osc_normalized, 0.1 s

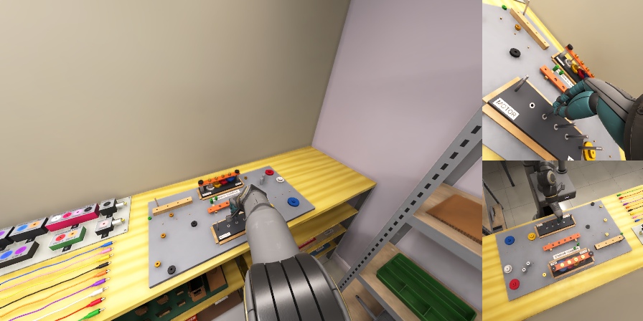R 412 -36 86, 0 0 -100, 100 2 0, 0, tips 12 36 105, 20 44 105, 6 43 105. Base. Camera 20 121 625, 76 -35 -55, -42 -91 0

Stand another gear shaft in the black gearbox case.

[-0.014, -0.009, -0.002, 0.000, 0.000, 0.000, 1.00, 0.000, 0.000, 0.000, 0.000, 0.000, 0.000, 0.000, 0.000, 0.000, 0.000, 0.000, 0.000]
